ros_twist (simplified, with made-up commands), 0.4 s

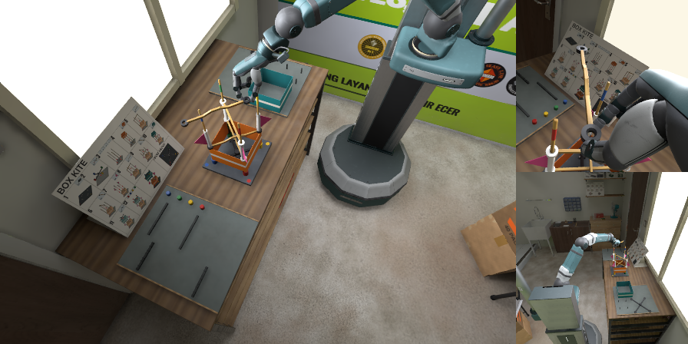R 606 -486 386, 39 12 -91, 30 -95 0, 5, tips 16 30 124, 17 61 126, 5 40 64. Base. Camera 1163 -183 1076, -43 -22 -88, -40 92 -3

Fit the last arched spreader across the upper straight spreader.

twist: {linear: {x: 0.000, y: 0.000, z: 0.000}, angular: {x: 0.00, y: 0.00, z: 0.00}}
gripper: {position: 0.000}
thumb: {thumb_x: 0.000, thumb_y: 0.000, thumb_z: 0.000}
index: {index_x: 0.000, index_y: 0.000, index_z: 0.000}
middle: {middle_x: 0.000, middle_y: 0.000, middle_z: 0.000}
cmd_vel: {linear: {x: -0.172, y: 0.000}, angular: {z: 0.003}}
